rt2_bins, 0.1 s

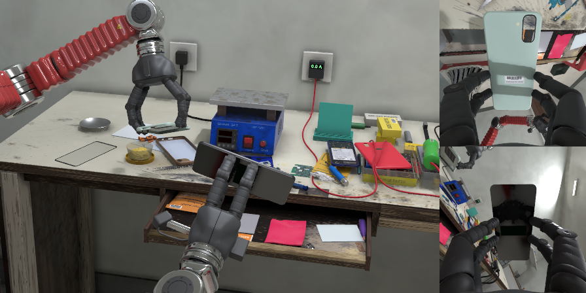R 587 242 259, 13 91 40, 23 -42 88, 51, tips 18 -31 147, 18 37 147, -18 36 147, -18 -34 147. L 361 599 206, 25 -37 -90, 97 4 25, 70, tips 18 42 146, 18 -44 146, -18 -44 146, -18 42 146. Camera 746 -741 712, -17 91 -37, 98 20 3

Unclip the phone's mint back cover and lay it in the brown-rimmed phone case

0 128 128 128 128 128 128 180 128 128 128 128 128 128 128 128 128 128 128 128 120 139 124 134 134 139 143 128 128 128 128 128 128 128 128 128 128 128 128
